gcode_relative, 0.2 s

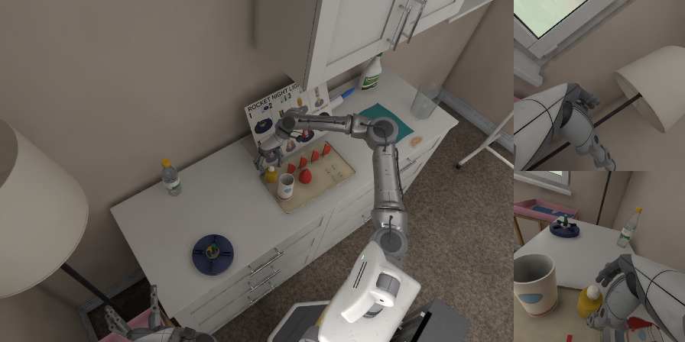R 633 -314 76, -26 17 -95, 54 84 0, 62, tips 12 12 134, 25 90 136, 7 90 135, -11 44 72. L 545 405 320, 94 -35 5, -34 -94 -3, 104, tips 9 10 133, 25 -112 135, 7 -113 135, -11 -113 131. Base. Camera 139 393 1333, 35 -43 -83, -76 -65 2

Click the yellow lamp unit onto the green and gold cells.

T1 G91 G1 X-3.8 Y3.1 Z-14.8 A0.0 B0.0 C0.0 S62.5
